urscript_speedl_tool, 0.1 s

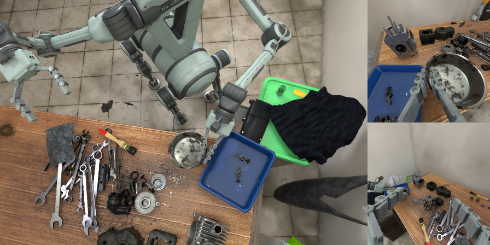R -412 586 235, 55 34 -76, -83 25 -49, 116. L 0 835 135, -41 56 -72, -91 -18 38, 8. Camera 1681, -8 95 30, 100 8 0

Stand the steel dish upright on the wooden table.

speedl(in_tool([0.000, 0.000, 0.000, 0.00, 0.00, 0.00]), a=5) # right
rq_move(0) # right
speedl(in_tool([-0.058, 0.165, 0.073, -0.27, -0.07, -0.17]), a=5) # left
rq_move(255) # left
